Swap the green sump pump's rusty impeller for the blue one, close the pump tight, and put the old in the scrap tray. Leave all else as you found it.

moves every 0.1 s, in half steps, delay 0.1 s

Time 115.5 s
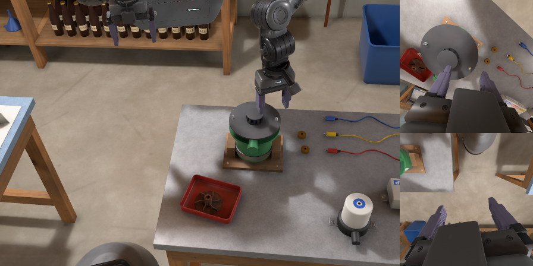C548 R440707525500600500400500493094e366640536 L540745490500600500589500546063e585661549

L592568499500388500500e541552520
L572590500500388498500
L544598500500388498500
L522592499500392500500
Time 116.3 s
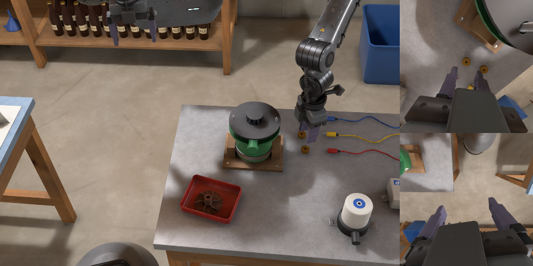C548 R440707525500600500400500493094e366640536 L561776489500600501463499593039e593680549

hold
hold
L500518500
L500538500
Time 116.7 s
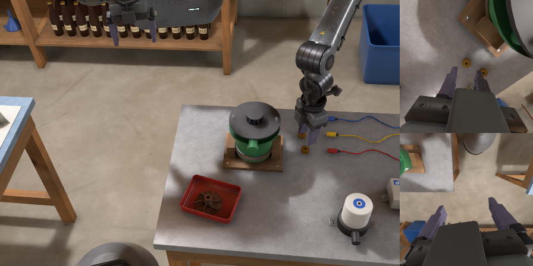C548 R440707525500600500400500493094e366640536 L561777489500600500461500592039e593681549

L500546500
L500546500
L500542502e502532494
L500536500
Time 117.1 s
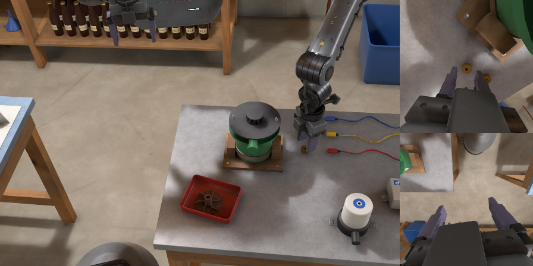C548 R440707525500600500400500493094e366640536 L561787489500600501462499592039e593686547

L500528500
L500518500498500500461
L500510500
hold
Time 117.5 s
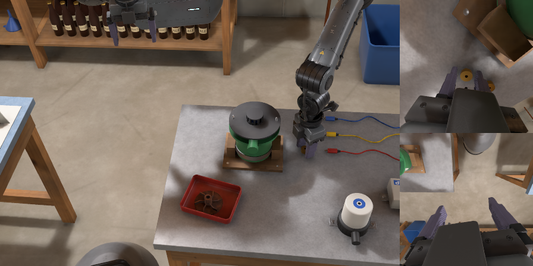C548 R440707525500600500400500493094e366640536 L561792489500600500461500592039e593689546

hold
hold
hold
hold
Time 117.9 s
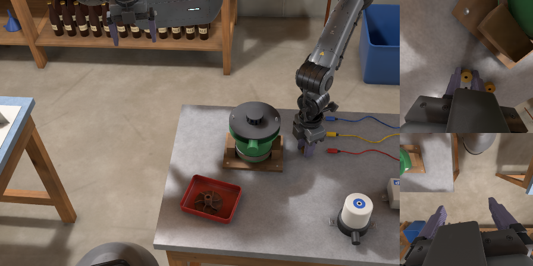C548 R440707525500600500400500493094e366640536 L561793489500600500461500592024e593689546

hold
L500482500
L500460500
L502436500500498500500
L500416500500494500500
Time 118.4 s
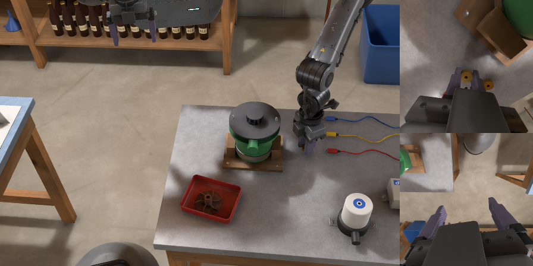C548 R440707525500600500400500493094e366640536 L561787489499600500461500592024e594686548

L498400500502486498500
L490388501502478500500e495448512
L472386500500470500500e482426507
L452392503500462500500e468416500
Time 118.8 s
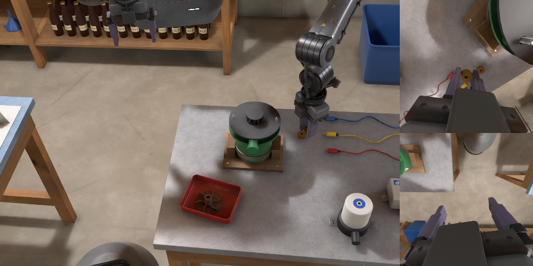C548 R440707525500600500400500493094e366640536 L559763489500600499449500586024e593674551

L426412504502458500500e457420488
L406434505502456500500e451436477
L390456504500456500500e444446469
L382474505500456502500e440460461
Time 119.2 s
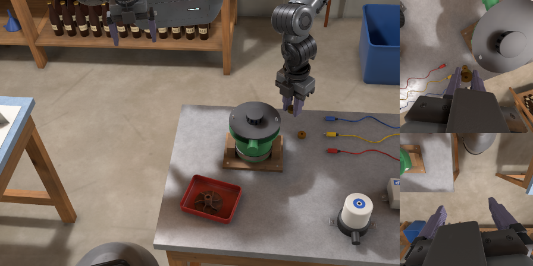C548 R440707524500600500400500493094e366640536 L542745490501600500424501565024e582659547

L380484505500460502500e441478455
L382492507500466502500e439490451
L396508506500474502500e443498453
L416522503500480500500
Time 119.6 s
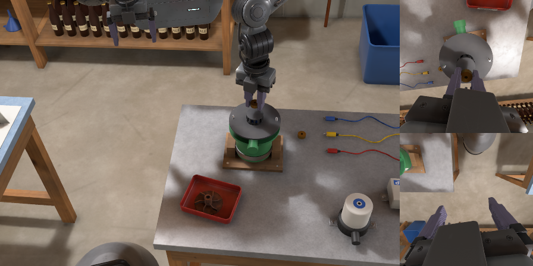C548 R440707525500600500400500493094e366640536 L515743492500600500409500542024e569655537

L450532501
L482536501500496502500
L498524500
hold
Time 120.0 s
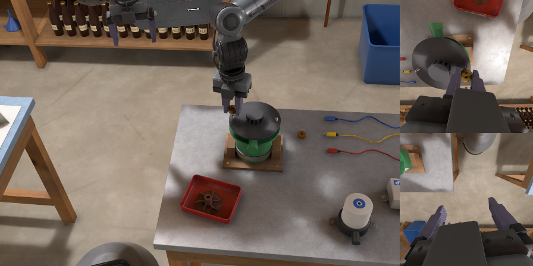C548 R440707525500600500400500493094e366640536 L506750492500600500406500535024e565659532

L500500500
hold
hold
L502504500
L502510500
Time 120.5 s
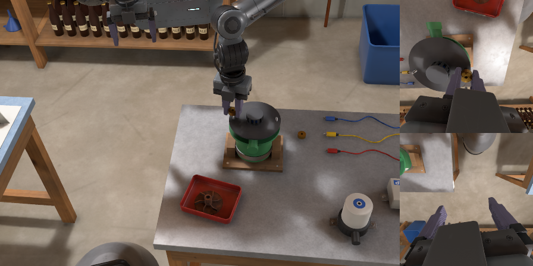C548 R440707525500600500400500493094e366640536 L506750492500600500406500535024e565659532

L500514500
L500512500
L500508500
hold
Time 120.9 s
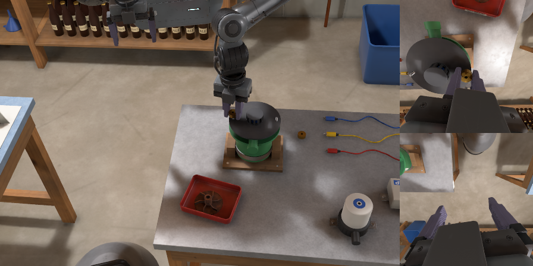C548 R440707525500600500400500493094e366640536 L506753492500600500406500535024e565660531

hold
hold
L500504500
L500506500500508500500
L500504500500548500500e492490502
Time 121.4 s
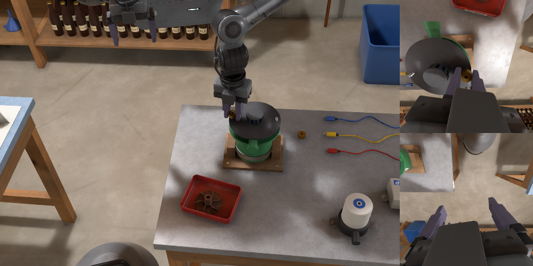C548 R440707525500600500400500493094e366640536 L506753492500600500407500536024e565661531

L500504500500592500500
L500504500500610500500e490482505
L500504500500614500500
L500504500500614500500e488480505
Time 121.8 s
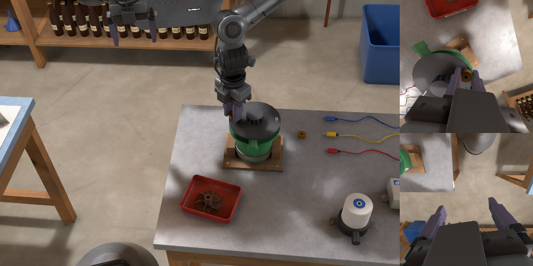C548 R440707525500600500400500493094e366640536 L506753492500600500450500586024e563657532

L500504500500614500500
L500504500500614500500
L500504500500614500500e484480507
L500504500500614500500e492492502
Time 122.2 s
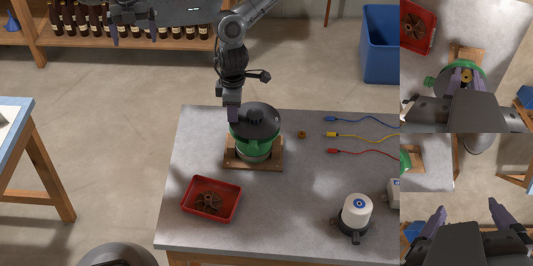C548 R440707524500600500400500493094e366640536 L506753492500600500534500594024e560652534

L500504500500612500500
L500504500500614500500
L500504500500614500500e502504498
L500504500500614500500
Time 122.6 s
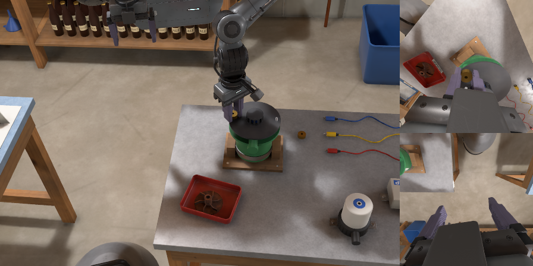C548 R440707525500600500400500493094e366640536 L506753492500600500594500535024e560652534

L500504500500614500500e502504498
L500504500500614500500
L500504500500612500500e500500500
L500504500500612500500e506508498
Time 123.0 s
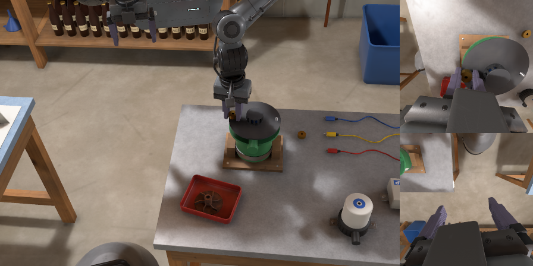C548 R440707525500600500400500493094e366640536 L506753492500600500587500452024e560651534

L500504500500614500500
L500504500500614500500e502502498
L500504500500614500500
L500504500500614500500e498496502
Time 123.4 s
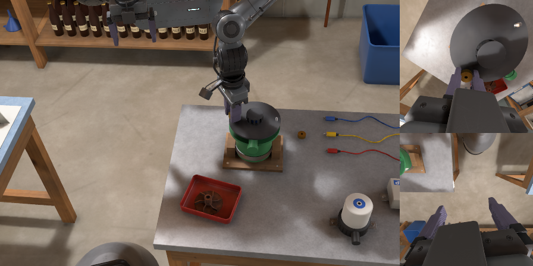C548 R440707525500600500400500493094e366640536 L506753492500600500520500402024e560651534

L500504500500614500500e504506498
L500504500500614500500
L500504500500606500510
L500504500500566500500
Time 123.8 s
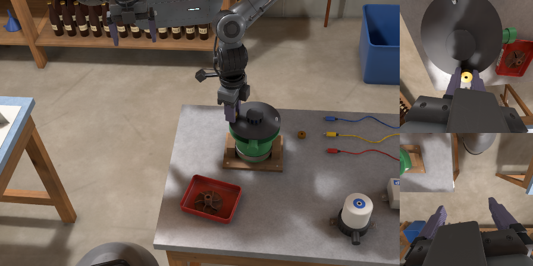C548 R440707525500600500400500493094e366640536 L506754492500600500439500421024e559650534

hold
L500502500500504500500
L500498500500494500500
L500498500500452500500
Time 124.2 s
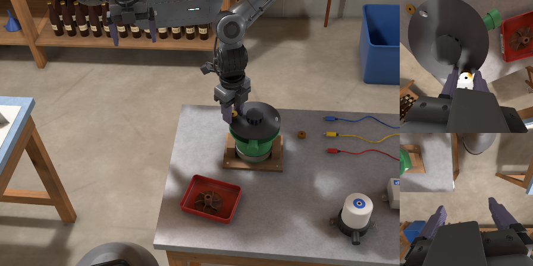C548 R440707525500600500400500493094e366640536 L506754492500600500425500434034e559650534

L500498500500408500500
L502498500500390500500
L500498500500388500500e512516495
L500500500500388500500
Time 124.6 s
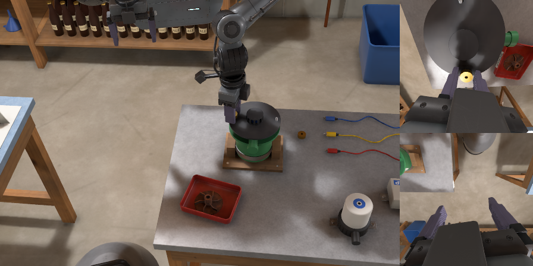C548 R440707525500600500400500493094e366640536 L506753492500600500484500401034e562654533

L500500498500388500500
L500500500500388500500
L500500500500388500500e508516496
L500500500500388500500
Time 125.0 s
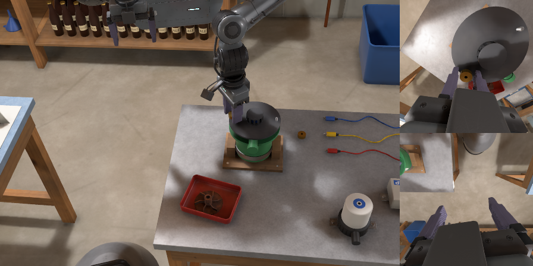C548 R440707525500600500400500493094e366640536 L506753492500600500564500424034e564659532

L500500500500388500500
L500500500500388500500e506516494
L500500500500386500500e498498500
L500500500500386500500e496492502
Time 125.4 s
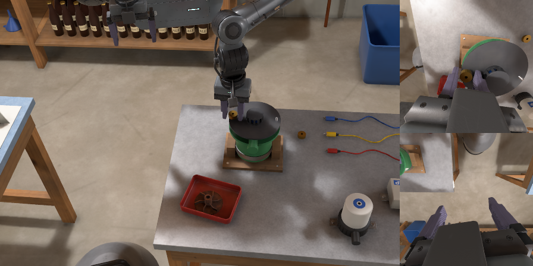C548 R440707525500600500400500493094e366640536 L506753492500600500600500500034e565661531

L500500502500388500500
L500500500500388500500e500504498
L500502500500388500500e496494500
L500500500500388500500
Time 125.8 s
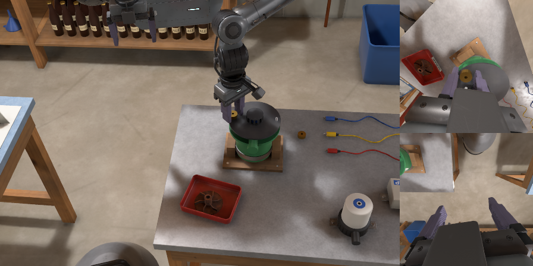C548 R440707525500600500400500493094e366640536 L506753492500600500565500576034e565661531

L500500500500388500500e498500500
L500500500500388500500e494492502
L500500500500388500500
L500500500500386500500e502504498
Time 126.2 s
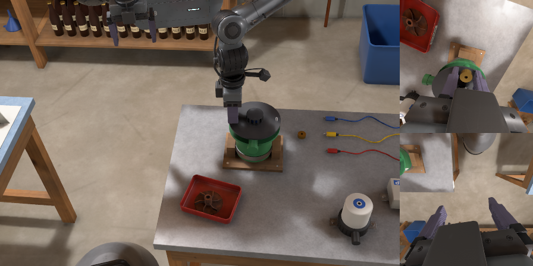C548 R440707525500600500400500493094e366640536 L506753492500600500484500599034e565662531

L500500500500386500500e496492502
L500500500500388500500
L500500500500396500466e508512498
L500500500500436500500
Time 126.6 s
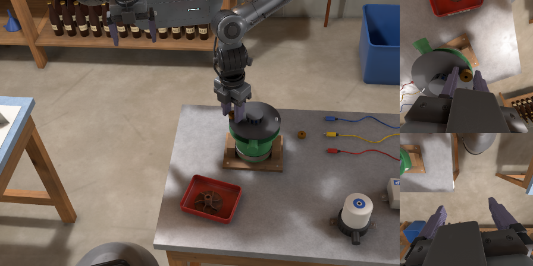C548 R440707525500600500400500493094e366640536 L506753492500600500415500552034e566662530

L500500500500478500500
hold
hold
hold
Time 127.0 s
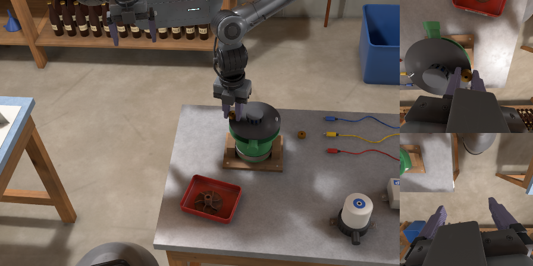C548 R440707525500600500400500493094e366640536 L506753492500600500406500535024e566663530

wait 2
L500500500500548500500
L500500500500596500500e494482506
L500500500500612500500
L500500500500612500500
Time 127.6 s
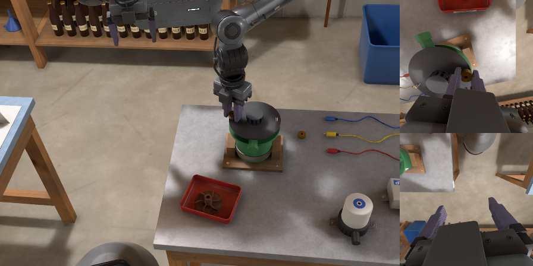C548 R440707525500600500400500493094e366640536 L506753492500600500432500574024e565660531

L500500500502612500500e490480507
L500500500502614500500
L500500500500614500500e490478507
L500500500500612500500
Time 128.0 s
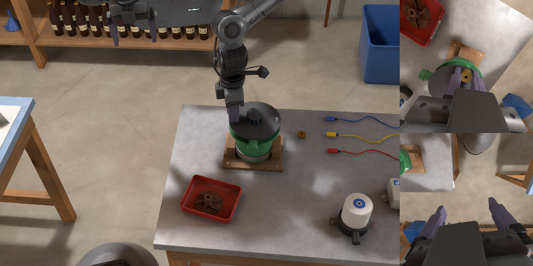C548 R440707525500600500400500493094e366640536 L506753492500600500513500599024e563656532

L500500500500612500500
L500500500500612500500e486478509
L500500500500612500500
L500500500500612500500e496496502
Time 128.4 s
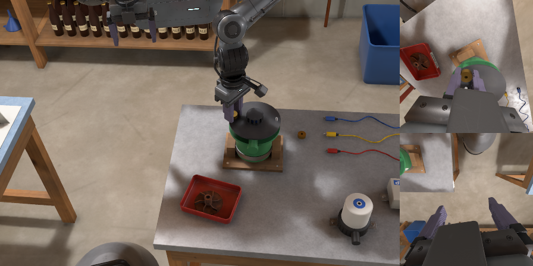C548 R440707525500600500400500493094e366640536 L506754492500600500584500555024e560652534

L500500500500614500500
L500500500500614500500e500502498
L500500500500612500500e502504498
L500500500500612500500
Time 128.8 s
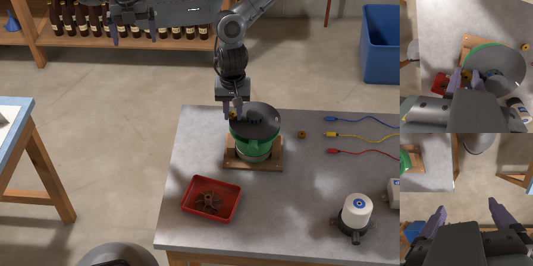C548 R440707525500600500400500493094e366640536 L506754492500600500596500471024e560652534

L500500500500612500500e500500500
L500500500500612500500
L500500500500614500500e500498500
L500500500500614500500e502504498
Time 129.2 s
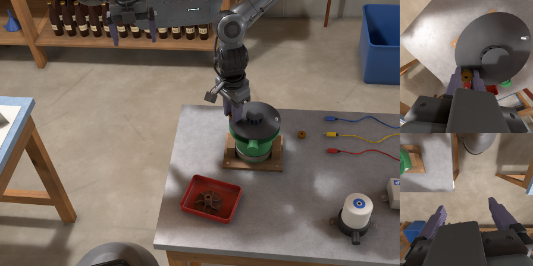C548 R440707525500600500400500493094e366640536 L506754492500600500540500408024e560651534

L500500500500612500500
L500500500500612500500e502500500
L502500500500612500500
L500500500500604500510
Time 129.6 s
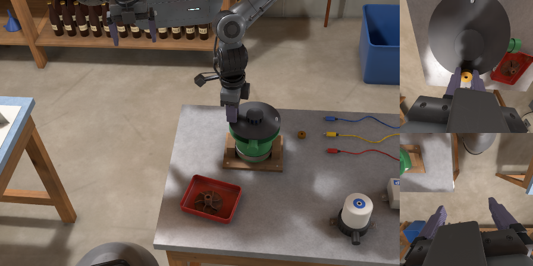C548 R440707525500600500400500493094e366640536 L506754492500600500456500410024e560651534

L500500500500566500509
hold
hold
hold
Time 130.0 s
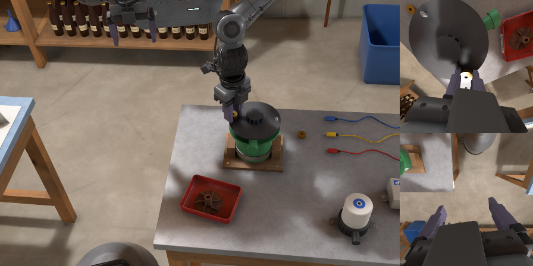C548 R440707525500600500400500493094e366640536 L506754492500600500425500434033e559650534

hold
L500500500500492500500
L500500500500452500500
L500500500500410500500
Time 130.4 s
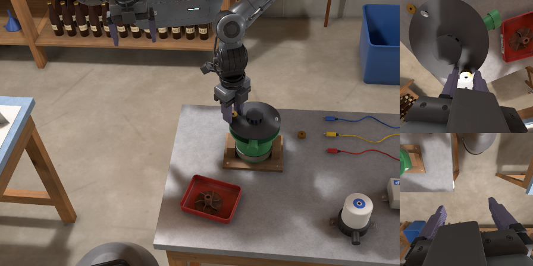C548 R440707525500600500400500493094e366640536 L506754492500600500430500429033e559651534

L502500500500392500500
L500500500500388500500
L500500500500388500500
L500500500500388500500e508516496
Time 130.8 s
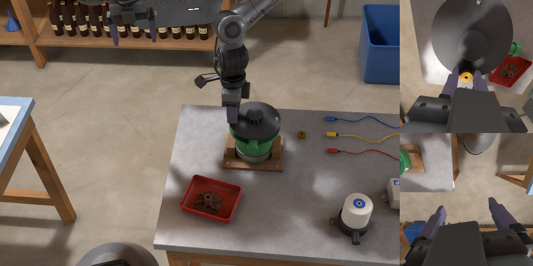C548 R440707525500600500400500493094e366640536 L506754492500600500505500400033e563656532

L500500500500386500500
L500500500500386498500
L500500500500388498500
L500500500500388500500e508514496
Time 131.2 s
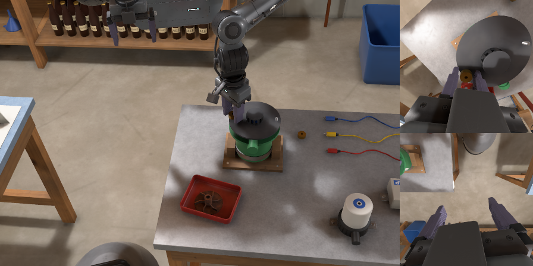C548 R440707525500600500400500493094e366640536 L506753492500600500580500439033e565660531

L500500500500388500500
L500500500500388500500e500502500
L500502500500386500500e498494502
L500500500500388500500
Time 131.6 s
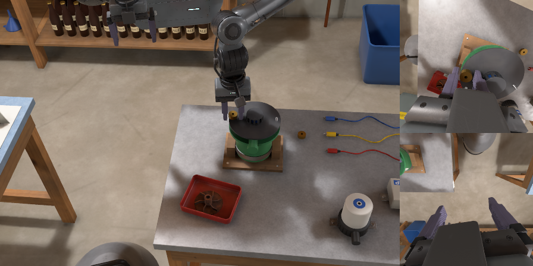C548 R440707525500600500400500493094e366640536 L506754492500600500598500521033e565661531

L500500500500388500500e498498500
L500500500500388500500e496492502
L500498500500388500500
L500500500500388500500e500502500
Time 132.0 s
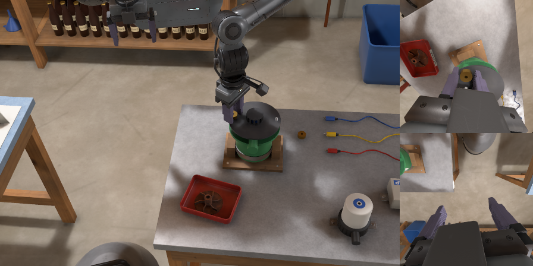C548 R440707525500600500400500493094e366640536 L506753492500600500547500588033e566662530

L500502500500386500500e496492502
L500500500500386500500
L500500500500388500500e500504498
L500500500500388500500e496494502
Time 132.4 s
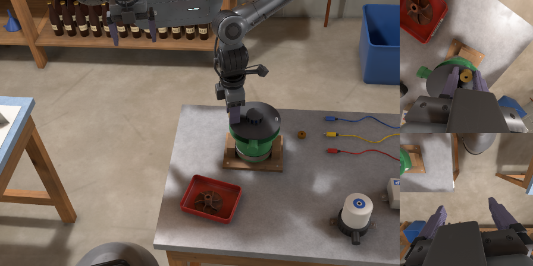C548 R440707525500600500400500493094e366640536 L506754492500600500463500593033e566662530

L500500500500388500500
L500500502500396500466e502510496
L500500500500436500500
L500500500500478500500
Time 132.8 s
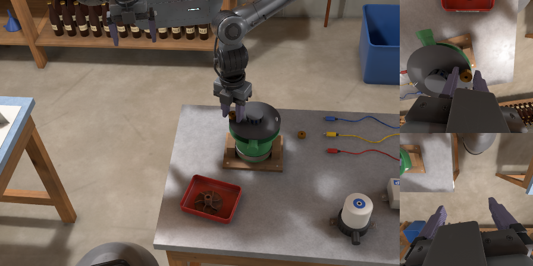C548 R440707525500600500400500493094e366640536 L506754492500600500408500539033e566663530

L500500500
hold
hold
hold
